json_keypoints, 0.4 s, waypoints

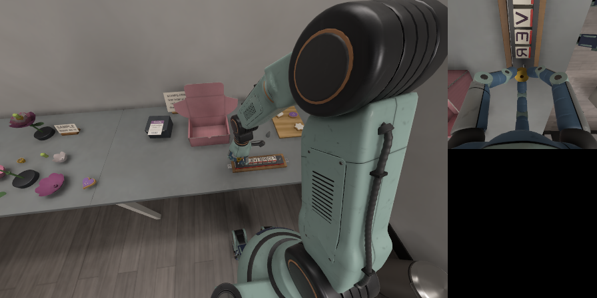R 377 99 71, -1 -1 -100, -87 49 0, 18, tips 0 -19 146, 15 8 146, -14 7 146. Base. Head -6 57. Camera 41 203 700, 54 -5 -84, -10 -100 0
{"arm": {"points": [378.1, 99.9, 191.0, 394.2, 89.5, 70.9, 360.7, 108.3, 71.0], "thumb": [0.0, -18.5, 146.5], "index": [15.2, 8.4, 146.1], "middle": [-14.0, 7.2, 146.2]}, "base": [0.0, 0.0, 0.000], "head": [-0.098, 1.002]}

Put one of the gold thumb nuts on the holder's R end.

{"arm": {"points": [376.0, 100.6, 172.6, 385.7, 93.9, 52.6, 365.1, 105.5, 52.6], "thumb": [0.0, -6.5, 140.5], "index": [2.4, 0.2, 139.3], "middle": [-2.5, -0.8, 139.3]}, "base": [0.1, -0.1, 0.000]}
